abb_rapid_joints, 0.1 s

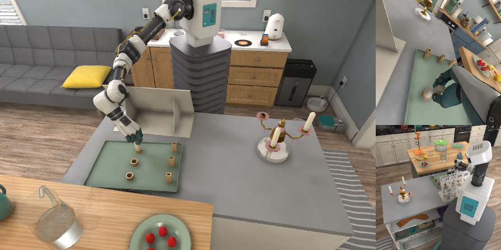R joints 9 63 64 93 -65 -60, 391 -608 88, 0 0 -100, 87 48 0, 12, tips 15 33 125, 25 59 126, 7 61 126, -10 40 60, -21 40 54. Torso joints 462. Base. Camera 1110 -714 798, -65 34 -68, 49 87 -3
MoveAbsJ [8.9,63.0,63.9,93.1,-65.4,-60.1], vmax, fine, tool0;
g_MoveTo 12.2;
Set_thumb [14.5,32.8,124.8];
Set_index [24.5,59.3,126.0];
Set_middle [6.6,60.8,125.5];
Set_ring [-9.7,39.9,59.9];
Set_little [-21.1,39.9,54.3];
Set_torso [462.1];
Set_base [0.0,0.0,0.0];

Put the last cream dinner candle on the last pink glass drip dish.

MoveAbsJ [7.8,64.5,65.6,94.4,-65.1,-58.8], vmax, fine, tool0;
g_MoveTo 0.0;
Set_thumb [15.7,45.6,121.0];
Set_index [22.9,52.0,123.8];
Set_middle [6.4,55.9,123.8];
Set_ring [-9.7,40.9,57.6];
Set_little [-20.7,39.7,52.9];
